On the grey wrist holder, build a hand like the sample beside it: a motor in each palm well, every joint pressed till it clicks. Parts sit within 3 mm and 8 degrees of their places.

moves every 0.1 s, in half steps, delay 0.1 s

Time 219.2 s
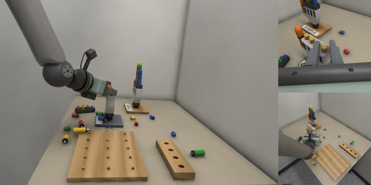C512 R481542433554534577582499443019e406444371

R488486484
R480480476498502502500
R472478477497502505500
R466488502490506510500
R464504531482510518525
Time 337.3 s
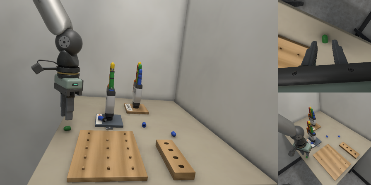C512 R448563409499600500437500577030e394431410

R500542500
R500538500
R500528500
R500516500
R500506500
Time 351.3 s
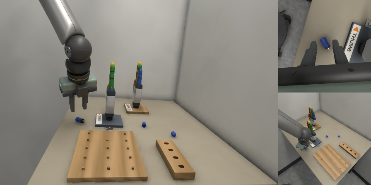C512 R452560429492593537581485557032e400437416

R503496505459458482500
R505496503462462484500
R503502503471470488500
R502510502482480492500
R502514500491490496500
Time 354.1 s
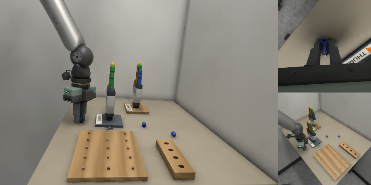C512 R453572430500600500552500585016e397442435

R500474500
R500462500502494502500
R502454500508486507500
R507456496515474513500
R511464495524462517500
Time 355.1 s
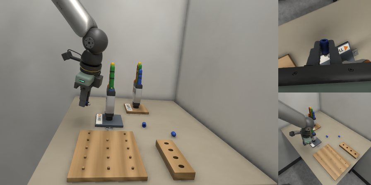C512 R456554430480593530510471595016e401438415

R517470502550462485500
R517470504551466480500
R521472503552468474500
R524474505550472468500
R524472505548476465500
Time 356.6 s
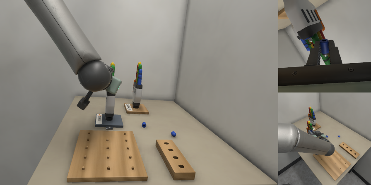C512 R475532433500519598406467506016e415454371

R516492500520508459500
R512504499512506473500
R506512501507504486500
R502514502
R500510500
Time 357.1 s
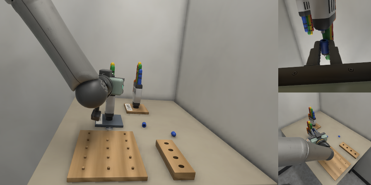C512 R480532433509500600400500509016e418463364

hold
hold
hold
R500506500
R500512502
R500514502
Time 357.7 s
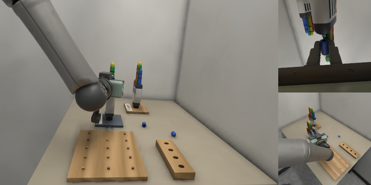C512 R480533433509500600400500509016e418463364

R500514500
R500514500
R500522500498500500500
R500522500
R500528500
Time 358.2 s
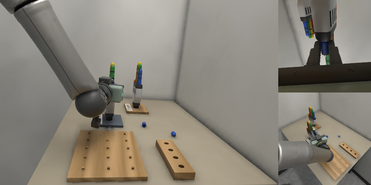C512 R480536433509499600400500509016e420467363

R500530500
hold
hold
hold
R500510502
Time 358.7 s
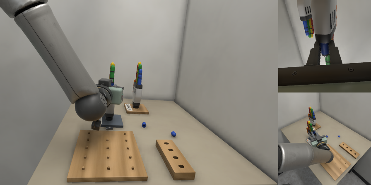C512 R480537433509497600400500509016e420468363

R500500500
R500498500
hold
hold
R500496500500500500510
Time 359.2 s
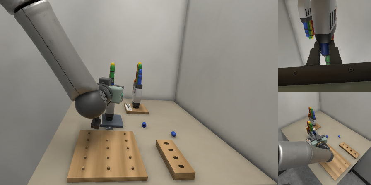C512 R480537433509500600400500509016e419466364

R500496500500500500508
R500500500
hold
hold
hold
R499496488
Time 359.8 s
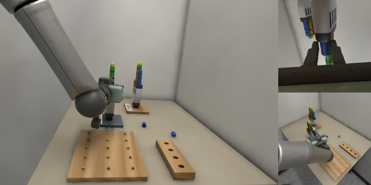C512 R480537433509500600400500509024e419466364

R498492474
R497488460496500499500
R500486453492500500500
R511490465476500501500
R523498485460498503506
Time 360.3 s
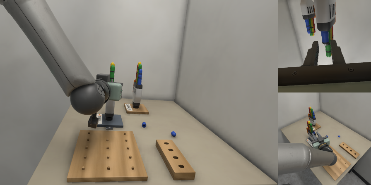C512 R480534423509510599400500509024e415460362

R533502503448496503500
R541508509439498503500
R542510515435498504500
R545510517433498505500e499468597
R547512516433498505500e504482602
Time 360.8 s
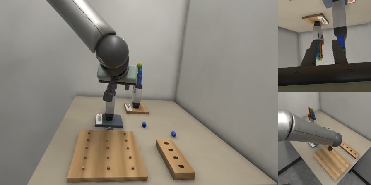C512 R490536426506557582400501506030e413450378

R547514518435498502500e510498598
R549516518435498502500e516514599
R549520520435498504500e523532603
R550530522435498504500
R548542522439498503500
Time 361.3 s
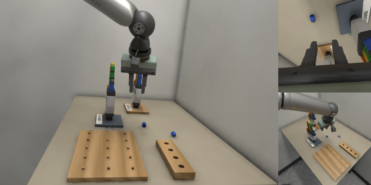C512 R505541431502596528400501503030e419455411

R539558520451498503500
R528568514464498502500
R515570505480500502500
R505564503
R500546498
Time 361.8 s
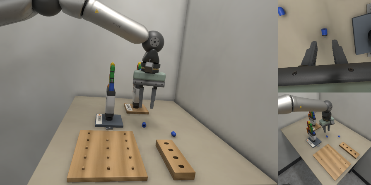C512 R512557434500600500400500502030e426473424

R498530500
R500516500
R500506500
hold
hold
R500518500
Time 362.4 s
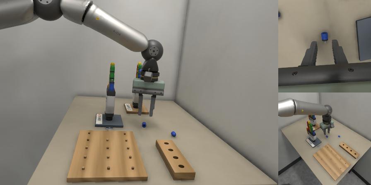C512 R512561434500600500400500502030e426475424

R500534500
R500542500
R500538500
R500530500
R502516500
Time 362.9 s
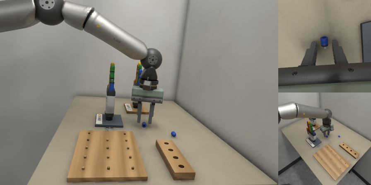C512 R512570434500600500400500502030e428479424

R500506498
hold
R500500500
R500500500500500500470
hold
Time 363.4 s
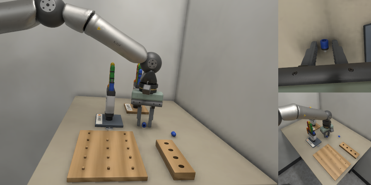C512 R512572434500600500400500502030e428480424

R500500500
hold
hold
hold
R500490500
R500476500
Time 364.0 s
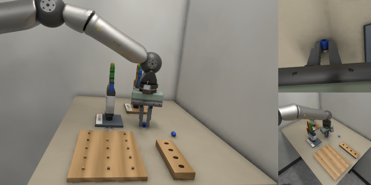C512 R512571434500600500400500502015e428479424

R494462501508498500500
R488450501518498500500
R475440499533498503500e484438454
R464432504548496504500
R460426505556494504500
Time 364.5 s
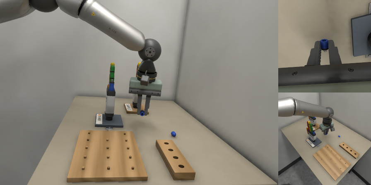C512 R507557435499597524400499500015e424465414

R458422503561494505500
R456426504562494505500
R455430502562494505500
R455436500563492507500
R454440498565492506500e493502424
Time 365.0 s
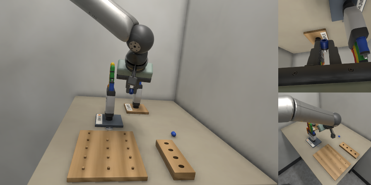C512 R494537435492568573400497492015e419455389

R454446498564494504500
R454452496564494504500
R456460493565494506500
R459466493561494505500
R468480493546496504500
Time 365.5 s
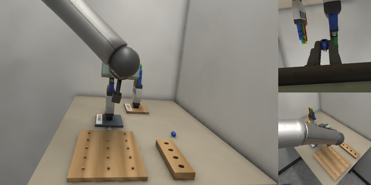C512 R482524434485515598401499485015e419461370

R478496495531496503500
R489508498516498500500
R498514498
hold
R500504500
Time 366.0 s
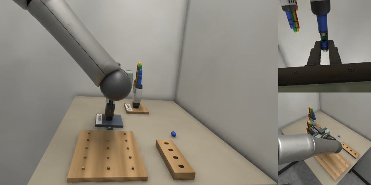C512 R479525433484500599401500484015e421466366

hold
hold
R500506500
R500512500
R500514500
R500514500
